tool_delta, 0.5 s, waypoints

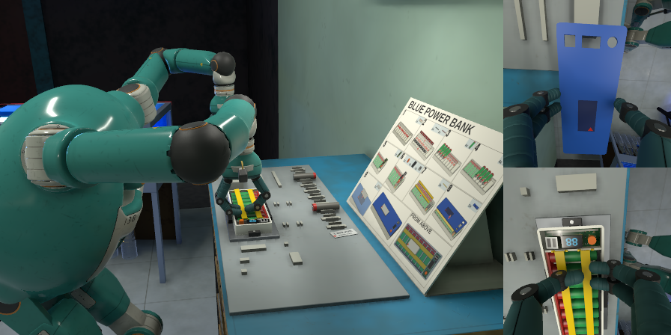R -30 442 982, 1 100 0, -99 1 -13, 6, tips 0 -13 129, 12 11 131, -12 11 130. L -86 393 1412, 1 100 0, -99 1 -12, 76, tips 0 48 146, 12 -45 147, -12 -45 147. Base. Camera 481, -1 32 95, 100 2 0

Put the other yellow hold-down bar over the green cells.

R500500497500500500502t500498500i500502500m500502500 L500500500500500500485t500494500i500505500m500505500 B500500500
